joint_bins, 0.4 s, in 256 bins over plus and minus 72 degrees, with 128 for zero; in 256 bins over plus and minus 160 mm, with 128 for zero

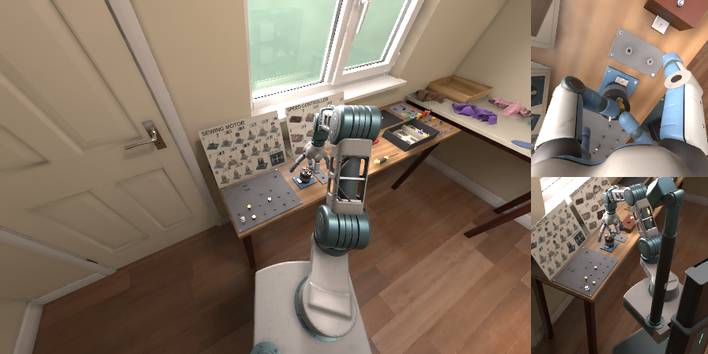R joints 15 -11 33 96 0 53 169, 628 -75 831, -3 1 -100, -99 -11 3, 5, tips 0 -12 128, 97 0 156, 0 12 128, -98 0 156. Torso joints 528. Base. Head -1 50. Camera 17 162 1496, 64 -1 -77, -1 -100 0

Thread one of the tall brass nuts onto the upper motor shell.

128 128 128 128 128 128 128 21 128 123 129 131 128 126 128 136 132 124 128 126 128 128 128 128 128 128
